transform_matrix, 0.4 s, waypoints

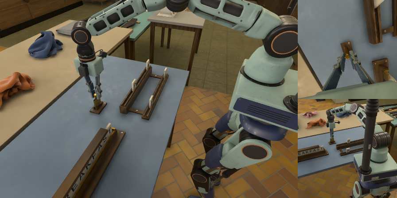R 645 257 91, 1 0 -100, -99 -16 -1, 18. Base. Camera 149 693 612, 34 -67 -66, -88 -47 2
matrix: 0.158 -0.987 0.007 0.645 -0.987 -0.158 0.000 0.257 0.002 -0.007 -1.000 0.091; gripper: 0.018
base: 0.000 0.000 0.000

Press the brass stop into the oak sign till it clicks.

matrix: 0.165 -0.986 0.009 0.625 -0.986 -0.165 0.007 0.267 -0.005 -0.010 -1.000 0.127; gripper: 0.000
